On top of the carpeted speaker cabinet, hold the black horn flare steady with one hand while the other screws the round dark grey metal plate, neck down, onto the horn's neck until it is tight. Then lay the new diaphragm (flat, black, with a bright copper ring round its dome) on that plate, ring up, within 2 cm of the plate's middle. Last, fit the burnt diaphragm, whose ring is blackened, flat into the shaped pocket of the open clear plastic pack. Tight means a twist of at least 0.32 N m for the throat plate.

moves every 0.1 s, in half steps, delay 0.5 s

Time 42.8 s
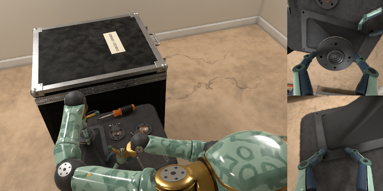C543 R460717388429570497496500600033t500478596i500522597e553689377 L441694406501600500548500412070t500541596i500461597e448656343

L502498499500382500500
L502498499500382500500i500501500
L502498499498382501500
Rt500499500 L502498499498382501500
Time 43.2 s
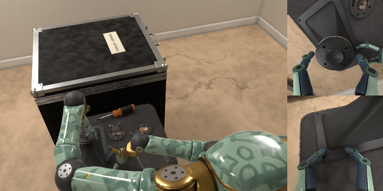C543 R460717388429570497495499600034t500477597i500522597e553689377 L441694406501600500599499487076t500543596i500457597e448657343

L503498498500382500500
L504498499501382502500
L503498500501382502500
Rt500500501 L502498499500382500500
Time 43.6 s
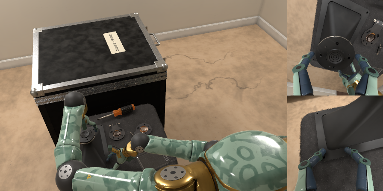C543 R460717388429570497495500600034t500477597i500522597e553689377 L440694406501600500581499559075t500543596i500457597e448658343

Rt500500501 L502498499500382500500
Rt500501500 L502498499500382500500
L502498499500382500500
Ri500500501 L502498499500382500500
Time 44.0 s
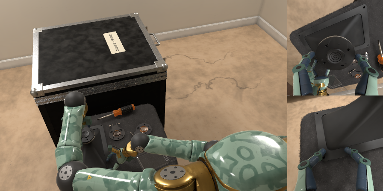C543 R460717388429570497495499600034t500477596i500522597e553689377 L441694406500600500497500600074t500543596i500458597e448659343

Ri500499500 L502498499500384500500
L502498499500384500500
L503500498500382500500
L503500498500382500500
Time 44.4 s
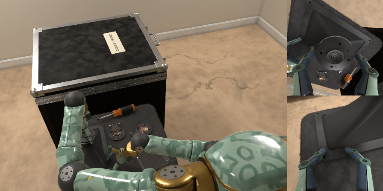C543 R460717388429570497495500600034t500477597i500522597e553689377 L440694406500600500429500571074t500543596i500458597e449660344

L502498499500382500500
L502498499500390500500
L503498498500430500500
Rt500501500 L503498498500474500500
